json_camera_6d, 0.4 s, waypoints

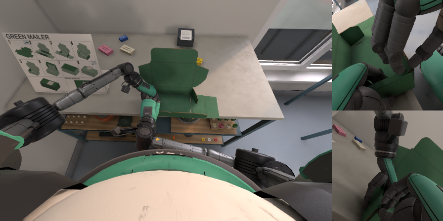R -82 -10 593, 1 2 100, 2 -100 2, 9, tips 17 38 123, 21 61 126, 4 62 125, -12 62 122, -28 64 110. L -94 -31 679, -11 66 75, -99 -6 -10, 7, tips 15 -45 122, 23 -66 123, 4 -68 123, -12 -69 120, -27 -69 109. Base. Head 2 60. Camera 1386, 0 -47 -88
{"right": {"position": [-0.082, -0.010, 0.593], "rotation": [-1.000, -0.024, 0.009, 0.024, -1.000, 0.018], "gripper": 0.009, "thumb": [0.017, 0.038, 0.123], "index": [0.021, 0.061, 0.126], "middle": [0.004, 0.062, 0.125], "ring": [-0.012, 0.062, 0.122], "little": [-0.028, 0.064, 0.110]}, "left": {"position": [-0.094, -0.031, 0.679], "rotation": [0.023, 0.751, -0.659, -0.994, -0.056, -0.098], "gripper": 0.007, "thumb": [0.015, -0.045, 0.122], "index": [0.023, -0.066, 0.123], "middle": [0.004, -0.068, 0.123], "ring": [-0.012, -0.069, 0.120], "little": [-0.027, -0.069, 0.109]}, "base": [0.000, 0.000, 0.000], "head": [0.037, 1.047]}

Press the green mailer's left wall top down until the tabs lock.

{"right": {"position": [-0.080, -0.009, 0.588], "rotation": [-1.000, -0.021, 0.017, 0.021, -1.000, 0.000], "gripper": 0.037, "thumb": [0.010, 0.010, 0.126], "index": [0.021, 0.061, 0.126], "middle": [0.004, 0.062, 0.125], "ring": [-0.012, 0.062, 0.122], "little": [-0.028, 0.063, 0.109]}, "left": {"position": [-0.094, -0.028, 0.681], "rotation": [0.024, 0.744, -0.668, -0.993, -0.059, -0.102], "gripper": 0.010, "thumb": [0.016, -0.046, 0.122], "index": [0.020, -0.067, 0.125], "middle": [0.004, -0.071, 0.126], "ring": [-0.012, -0.069, 0.121], "little": [-0.027, -0.069, 0.109]}, "base": [0.000, 0.000, 0.000], "head": [0.036, 1.045]}
